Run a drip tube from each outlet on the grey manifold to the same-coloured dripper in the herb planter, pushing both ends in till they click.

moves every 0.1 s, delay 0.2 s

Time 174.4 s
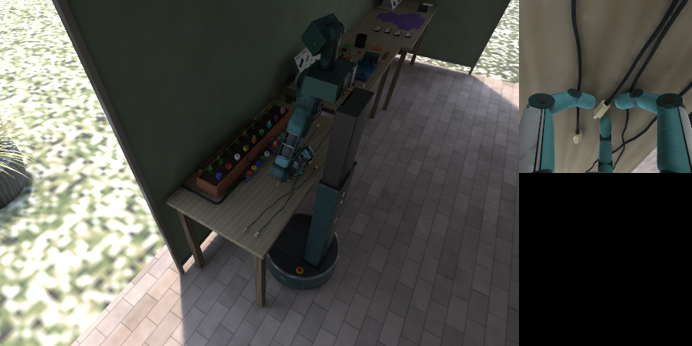C547 R542829552492599494565501424033t500475637i521512636m478512636e520752492

Rt500503499i498499500m502499500
Rt500506499i496498500m504498500
Rt500505500
Rt500504500i496498500m504498500
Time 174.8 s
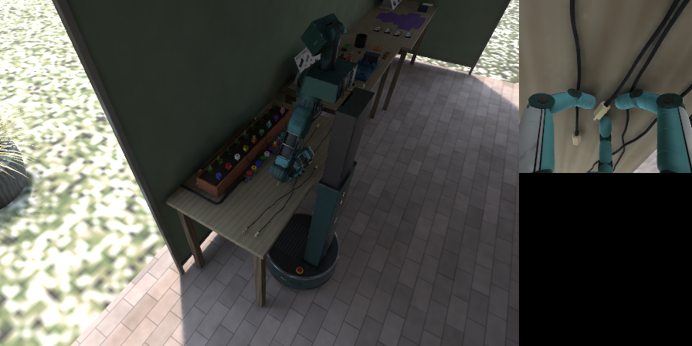C547 R542829552492600494565501424033t500475637i521512636m479512636e520752492

Rt500503500i496498500m504497500
Rt500503500i496498500m504497500
Rt500503500i496498500m504497500
Rt500499500i496498500m499500500
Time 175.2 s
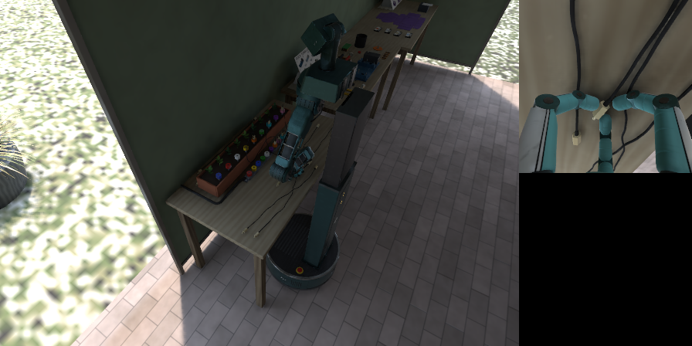C547 R542829552492600494565501424022t500481636i517510636m483510637e520752492

Ri496498500
Ri496498500
Rt500499500i496498500
Ri496497500
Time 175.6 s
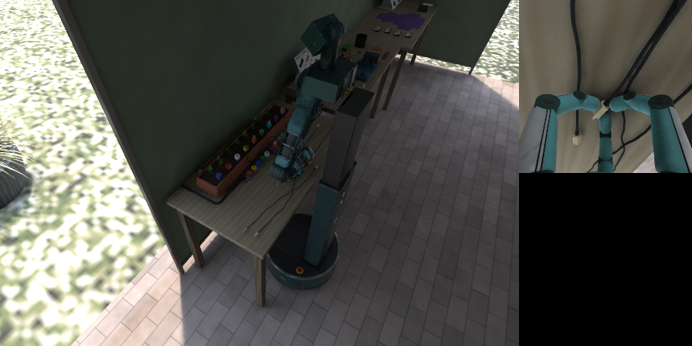C547 R542829552492600494565501424019t500481637i513508636m484509637e520752492

Rt500505497i495497496m506496496
Rt500514491i485491486m517490487
Rt500520486i478488477m524486478
Rt500517488i482490483m519489483
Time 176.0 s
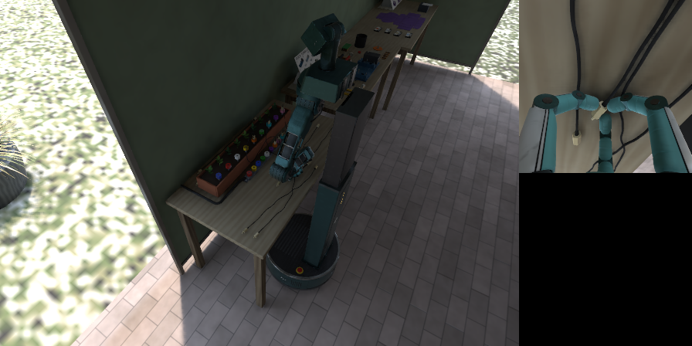C547 R542829552492600494565501424016t500481636i510506636m484509636e520752492

Rt500519488m518490484
R500497500t500520487i484491484
R500494500t500521486i483490483m517490484
R500489500t500522485i482490482m518490482
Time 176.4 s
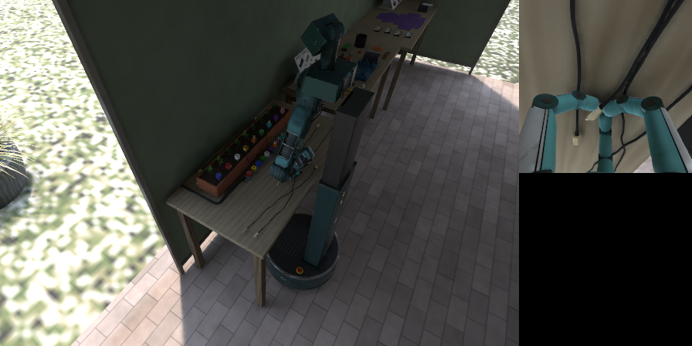C547 R541829552492599494565501424007t500480636i505503633m491505633e520752492

R500485500t500523485i482490481m519489482
R500480500t500524484i481489480m519489481
R500479500t500525483i481489479m520488479
R500486500t500525482i480488477m521488478
